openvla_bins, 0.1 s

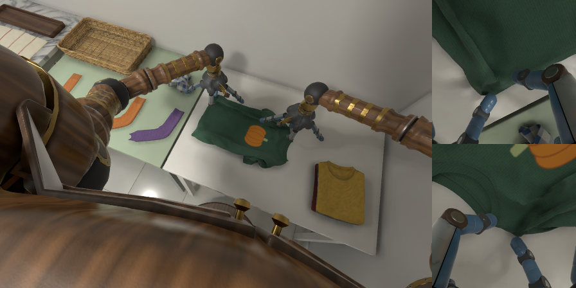R 361 -64 983, 0 41 91, 35 -85 38, 38, tips 0 -29 179, 144 0 159, 0 29 179, -144 0 160. L -10 -239 1062, 0 41 91, -22 89 -40, 40, tips 0 29 179, 146 0 157, 0 -30 178, -146 0 158. Base. Camera 916, 0 -41 -91

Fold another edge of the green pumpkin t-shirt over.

128 129 131 128 127 125 49 128 128 128 128 128 128 128 128 128 128 128 128 128 129 132 128 128 127 52 128 128 128 128 128 128 128 128 128 128 128 128 128 128 128
